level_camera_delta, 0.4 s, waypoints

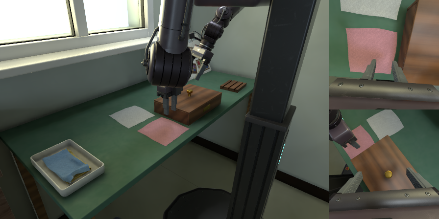R 124 298 962, -44 88 -15, -32 0 95, 110. L 21 402 798, 0 100 0, 65 0 76, 39. Base. Camera 482, 0 45 89, 100 0 0

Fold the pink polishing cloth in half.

R500500501500500500500 L509540509 B500500500
